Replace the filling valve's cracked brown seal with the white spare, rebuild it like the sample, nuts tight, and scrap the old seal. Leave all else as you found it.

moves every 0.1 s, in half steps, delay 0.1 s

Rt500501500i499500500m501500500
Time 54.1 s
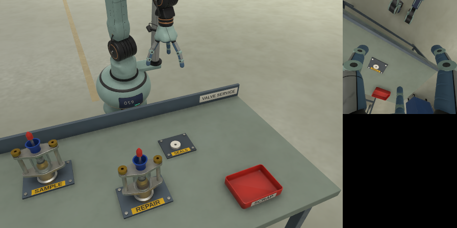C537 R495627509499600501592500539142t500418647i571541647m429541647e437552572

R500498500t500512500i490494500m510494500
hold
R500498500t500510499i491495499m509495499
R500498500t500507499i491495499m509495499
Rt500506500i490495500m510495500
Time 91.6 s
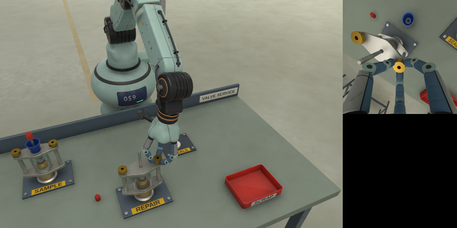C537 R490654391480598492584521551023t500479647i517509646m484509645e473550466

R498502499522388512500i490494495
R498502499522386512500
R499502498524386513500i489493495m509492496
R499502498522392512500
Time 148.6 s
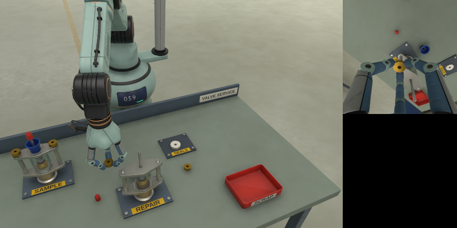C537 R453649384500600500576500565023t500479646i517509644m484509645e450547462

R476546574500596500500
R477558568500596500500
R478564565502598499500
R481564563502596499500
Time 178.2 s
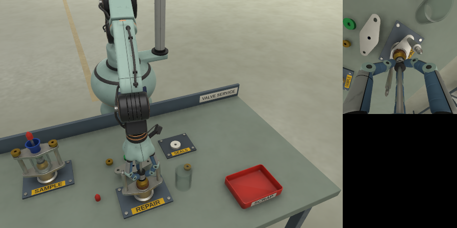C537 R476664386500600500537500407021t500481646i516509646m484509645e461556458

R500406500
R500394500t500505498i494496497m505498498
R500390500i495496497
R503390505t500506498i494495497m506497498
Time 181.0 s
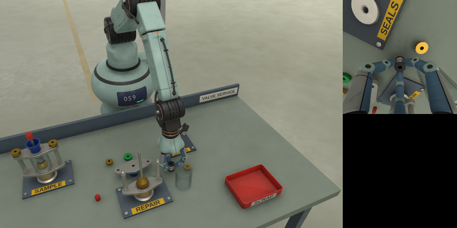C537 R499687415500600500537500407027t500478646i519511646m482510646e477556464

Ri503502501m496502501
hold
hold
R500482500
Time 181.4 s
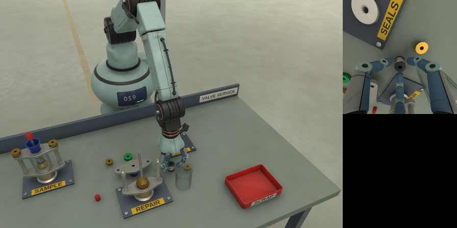C537 R499687415500600500537500407037t500473646i523513647m477513647e477556464

R500460500t500497501i503502500m497502500
R497430497494510500500
R493408494487522501500t500496500i503502500m497502500
R487396486483528502500
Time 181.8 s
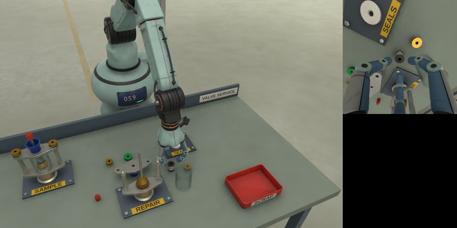C537 R499676414500600497532497405043t500471647i526515647m475515647e476550467

R481398480483528502500t500497500i502501500m498501500
R478398475484528500500m498501500
R476400475484528500500t500498500i502502500m498502500
R474402472484528500500i502501500m498501500
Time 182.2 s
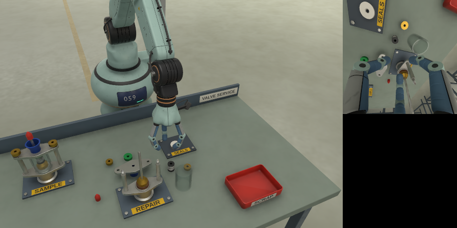C537 R495654410498599484512484402048t500468647i527516647m472516647e470536478

R472408467484528498500t500498500i503502500m498501500
R461420454482528497500t500498500m498501500
R449440443482526497500
R440474432481526495500
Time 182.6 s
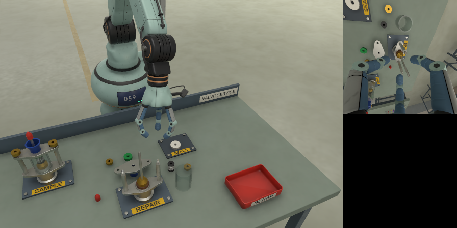C537 R487635401495596472491472405054t500465647i530518647m470517647e465528486

R444510433483524495500
R465552455488514497500
R488586484
R500602500
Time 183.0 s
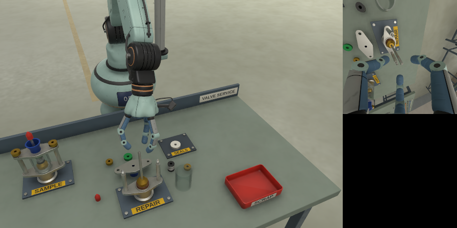C537 R477640389493593464477463410055t500465647i531518647m470518647e461530482

R502600501
R500604500
R500600500
R500586500
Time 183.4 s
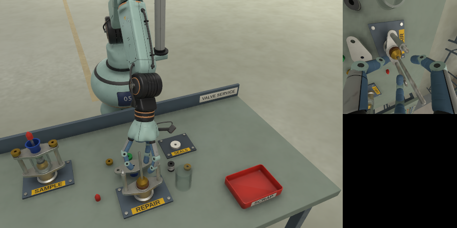C537 R477663390493593464477463410055t500465647i531518647m470518647e464540472

R502568501
R502546501
R500528500t500506500i494497500m506497500
Rt500502499i498498499m502499499
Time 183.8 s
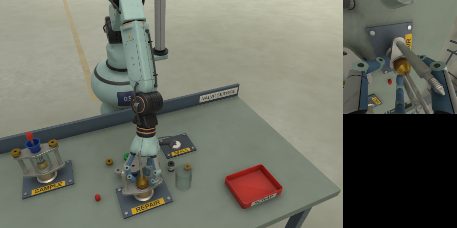C537 R478676390493593463477463410054t500465647i531518647m470517647e467549465

R499504502500498500500t500505499i493496498m507496498
Rt500507498i491494497m509495497
R500500500t500506499i492495498
Ri495497499m506497499
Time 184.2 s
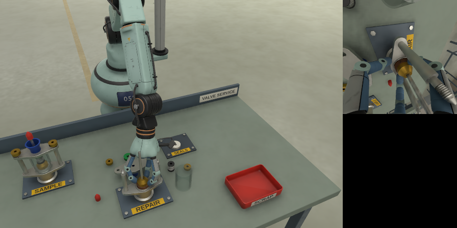C537 R477677390494593463478463410040t500472645i524513645m475514645e467549464

hold
hold
Rm506497498
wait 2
R501494496500502500500
R500484494i495498498
R499472496t500502499
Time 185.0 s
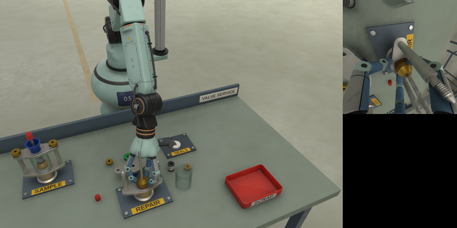C537 R477676390493593464477463410038t500473645i523513646m475513646e467549464

R499464498t500502499i495498498m507498498
R500476500
R500492500t500501500
Rm506499498
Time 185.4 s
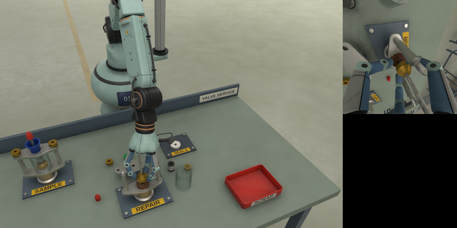C537 R477671389493593463477463410036t500475644i524511645m476512646e466546466

R500500500
hold
R500488500
R500464500
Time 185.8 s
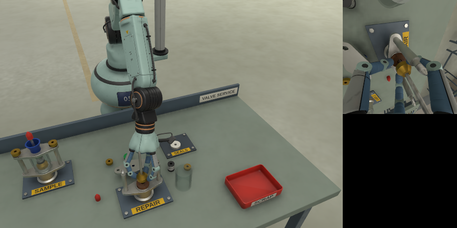C537 R477671389493593463477463410035t500476644i524511645m476511646e466546466

R500440500
R499426502
R500418500
R500418500
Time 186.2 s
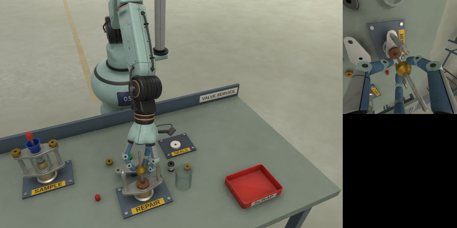C537 R477659389493593463477463410035t500476644i524511645m476511645e464540472

R500416500
R498420499499502502500
R484424504504502501500
R453440512509500498500
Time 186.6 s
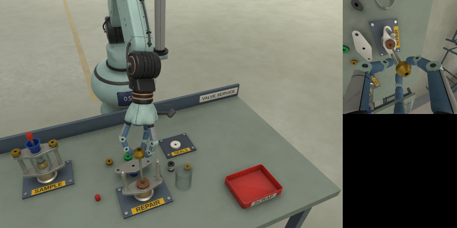C537 R477641389493593463477462410035t500476644i524511645m476511645e462532480

R424468519513500497500
R406508524515500498500
R411546523515500498500
R429574518515500498500
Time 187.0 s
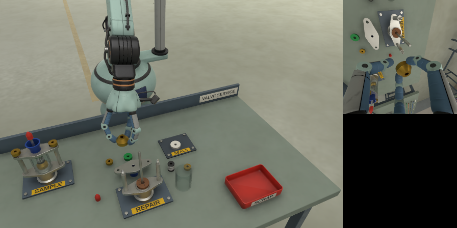C537 R463635393494596471476471407035t500476644i524511645m476511645e455528483

R440592515515500498500
R447596512515500498500
R451598514515500498500
R451600512515500498500
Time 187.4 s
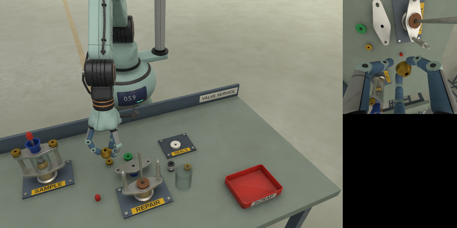C537 R449653397497598483476482405035t500476644i524511645m476511645e449535474

R453600512515500498500
R456602511515500498500
R466594509513500497500
R480582505511500499500
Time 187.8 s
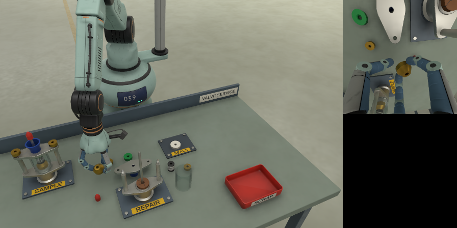C537 R439676400499600494476494403035t500476644i524511645m476511645e444548462

R491560502506500500500
R498536501
R500518500500500500500
R500514500
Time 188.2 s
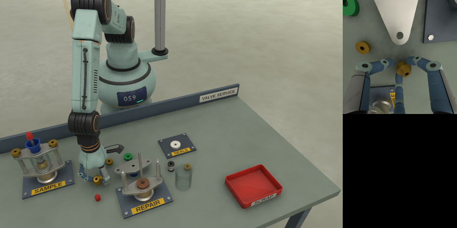C537 R436689401500600500476500403035t500476644i524511645m476511645e441558455

R500512500t500499501i495500499m505500499
Rt500495501i500503500m501502500
Rt500491502i505506501m495505501
Rt500490501i507507501m493506501
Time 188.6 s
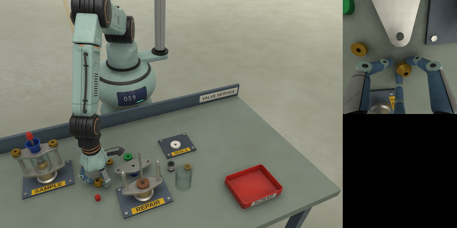C537 R436692401500600500476500403037t500474645i524511645m476512646e441560454

Rt500493501i507505501m493505501
Ri504503500m496503500
Ri501501500
hold
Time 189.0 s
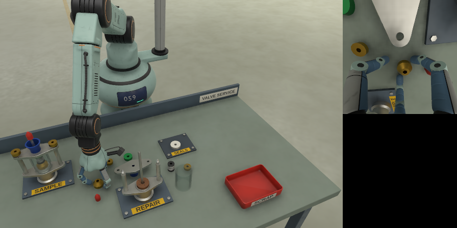C537 R436692401500600500476500403055t500465647i531518646m469518647e441560454

hold
hold
R500474500
R502446501t500499500i501500500
R506420502496502501500
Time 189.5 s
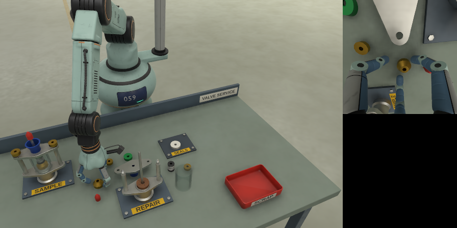C537 R436688401500600500476500403056t500464647i531518646m469518646e441558455

R515404498489504503500t500499500i501501500m499501500
R528400495486504505500t500499500
R539404492486504505500t500499500i501501500
R544406489487504503500
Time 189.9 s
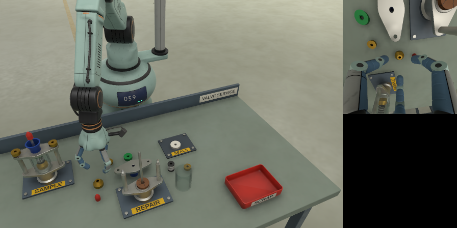C537 R441667400497600492473491404058t500463647i532519646m468519646e444544465

R546408490487504503500t500499500m499500500
R546406490486504505500
R548406490486504505500t500499500i501500500
R553412489487504503500
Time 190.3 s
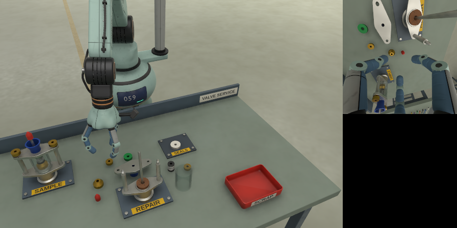C537 R450647397494598481471480406060t500462647i532519646m467519646e450533476

R558418487487504503500t500499500m499501500
R573434483487504503500
R584460479487504503500
R587498478485504502500
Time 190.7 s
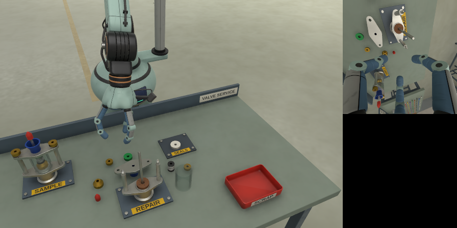C537 R464631394491595472469470410061t500461647i533519646m466519646e455527485

R576536481487502503500
R545570487492502500500
R514592495496500499500
R500602500
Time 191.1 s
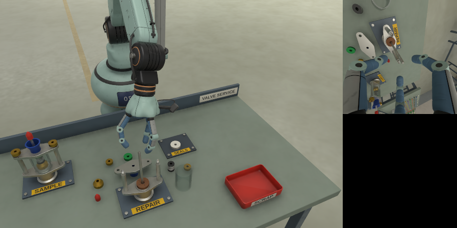C537 R477641390488593465467463413061t500461647i533519646m466520646e462531481

R498600499
R500604500
R500600500
R500588500
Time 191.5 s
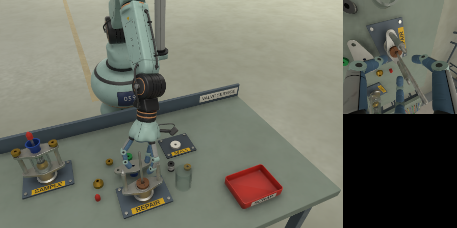C537 R477663390489593464468463413061t500461647i533519646m466520646e466540471

R500572500
R500550500
R500530500
R500512500
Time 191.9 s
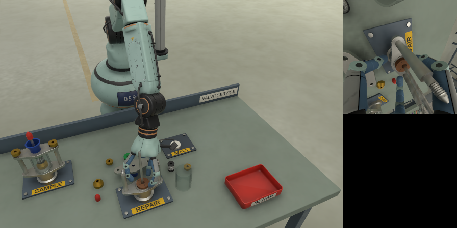C537 R477677390489593464468463413061t500461647i533519646m466520646e468550464

hold
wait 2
R500500500
R500504500
R500506500
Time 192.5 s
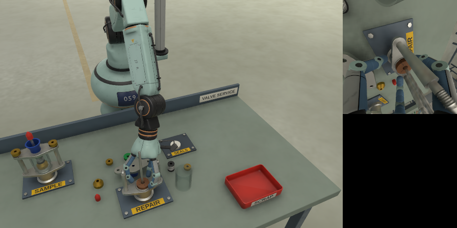C537 R477678390489593464468462413061t500461647i533519646m466520646e468551464

R500508500
R500508500
R500508500
R500500500
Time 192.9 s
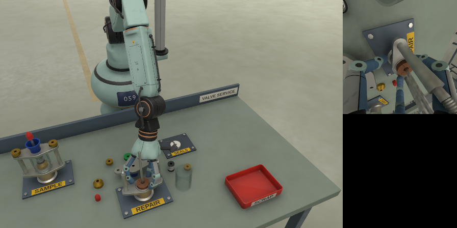C537 R477679390489593464468462413062t500461647i533519646m466520646e468551463

Rm500499501
hold
Ri501501500
hold
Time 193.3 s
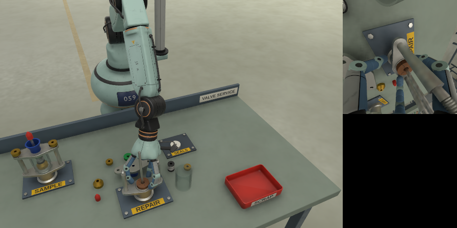C537 R477679390489593464468462413062t500461647i534519646m466520647e468551463

hold
R500500500500502500500t500505500i496498500m504497500
Rt500511500i491495500m510494500
Rt500512500i490494500m511494500
Rt500501500i499499500m504498499
Rt500500498i496498498m505497497
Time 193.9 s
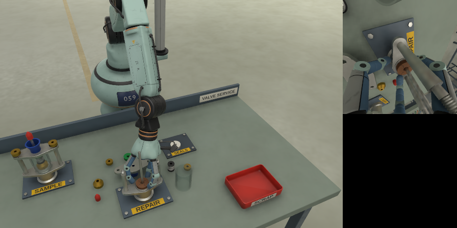C537 R477678390488593464467462413049t500471647i529516647m470517647e468551463

R500504500501498498500t500502498i493497497m504496497
Rm505496498
Rt500505499i492496498m507495498
hold
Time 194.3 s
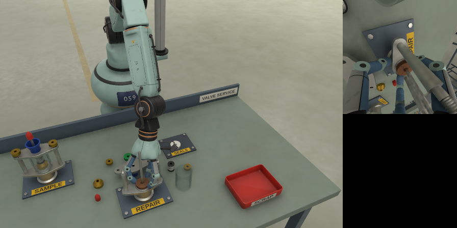C537 R477679390489593464468462413045t500472645i528515646m473516645e468551463

hold
Ri492497498
Ri491498498
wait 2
R499498496
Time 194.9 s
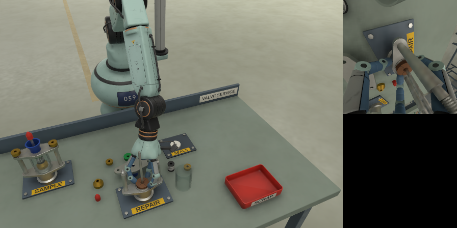C537 R477679390489593464468462413043t500473645i528515646m474516645e468551463

R500492494
R502480494m507497499
R501468496m507500499
R501462498i492498498
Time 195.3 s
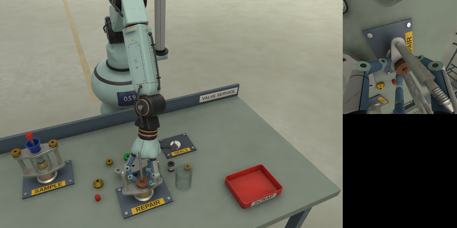C537 R477676389489593464468463413043t500471646i527514646m474513646e468551464

R501470498i493498498m507498498
Ri493498498
R500496500
hold
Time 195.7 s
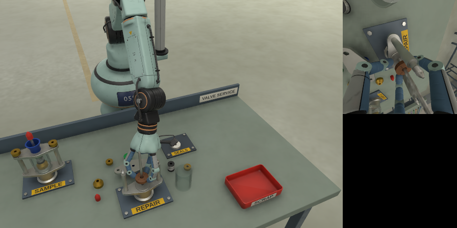C537 R477671389489593464468463413040t500475644i527513646m473513646e467547466

R500500500
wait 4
R500472500
R500442500
R499424502
